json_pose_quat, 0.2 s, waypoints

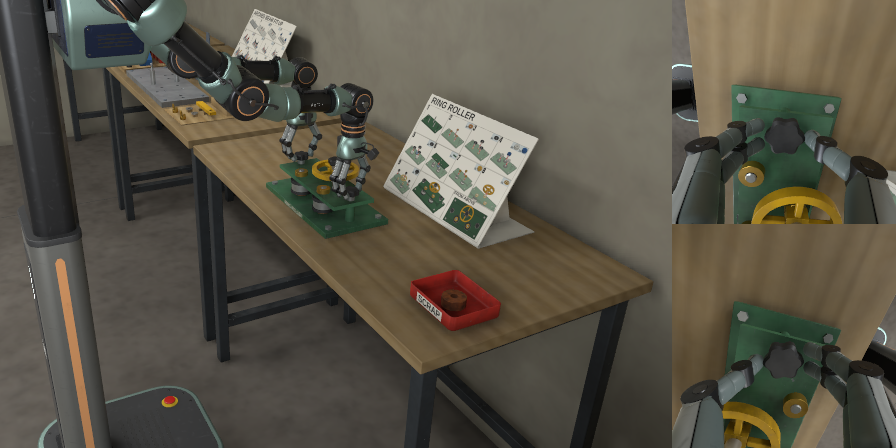R 598 -133 964, 0 0 -100, -95 -32 0, 43, tips 0 -31 146, 12 29 147, -12 29 147. L 594 147 965, 0 0 -100, 100 8 0, 43, tips 0 31 145, 12 -29 147, -12 -29 147. Base. Camera -240 -1551 1687, 44 78 -45, 88 -48 3
{"right": {"position": [0.598, -0.133, 0.964], "rotation": [0.001, -0.812, 0.583, -0.001], "gripper": 0.043, "thumb": [0.000, -0.031, 0.146], "index": [0.012, 0.029, 0.147], "middle": [-0.012, 0.029, 0.147]}, "left": {"position": [0.594, 0.147, 0.965], "rotation": [0.002, -0.678, -0.735, 0.001], "gripper": 0.043, "thumb": [0.000, 0.031, 0.145], "index": [0.012, -0.029, 0.147], "middle": [-0.012, -0.029, 0.147]}, "base": [0.000, 0.000, 0.000]}

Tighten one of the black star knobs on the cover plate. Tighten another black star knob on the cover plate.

{"right": {"gripper": 0.046, "thumb": [0.000, -0.032, 0.146], "index": [0.012, 0.030, 0.147], "middle": [-0.012, 0.031, 0.147]}, "left": {"position": [0.594, 0.146, 0.965], "gripper": 0.046, "thumb": [0.000, 0.033, 0.145], "index": [0.012, -0.031, 0.147], "middle": [-0.012, -0.031, 0.147]}, "base": [0.000, 0.000, -0.001]}
